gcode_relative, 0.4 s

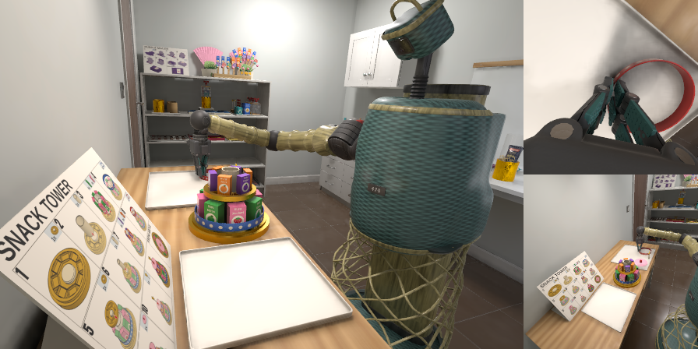R 485 -688 35, 0 0 -100, -100 4 0, 6. Camera 1007 442 400, -58 -76 -29, -80 60 5

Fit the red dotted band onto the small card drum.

G91 G1 X-0.4 Y1.3 Z0.6 A0.0 B0.0 C0.0 S0.4
